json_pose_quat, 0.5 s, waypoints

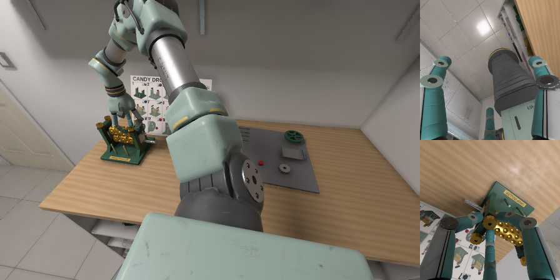R 454 -553 166, -1 1 -100, 100 6 -1, 30, tips 0 -23 147, 20 11 147, -20 12 147. L 453 11 432, 0 0 -100, 0 -100 0, 142, tips 0 82 147, 71 -41 147, -71 -41 147. Base. Head -80 42. Camera 41 -85 581, 13 -73 -67, -98 -18 0
{"right": {"position": [0.454, -0.553, 0.166], "rotation": [0.005, -0.687, -0.727, 0.000], "gripper": 0.030, "thumb": [0.000, -0.023, 0.147], "index": [0.020, 0.011, 0.147], "middle": [-0.020, 0.012, 0.147]}, "left": {"position": [0.453, 0.011, 0.432], "rotation": [0.001, -1.000, 0.000, 0.001], "gripper": 0.142, "thumb": [0.000, 0.082, 0.147], "index": [0.071, -0.041, 0.147], "middle": [-0.071, -0.041, 0.147]}, "base": [0.000, 0.000, 0.000], "head": [-1.394, 0.734]}

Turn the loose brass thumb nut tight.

{"right": {"rotation": [0.001, -0.079, -0.997, -0.001], "gripper": 0.032, "thumb": [0.000, -0.024, 0.147], "index": [0.021, 0.012, 0.147]}, "head": [-1.392, 0.734]}
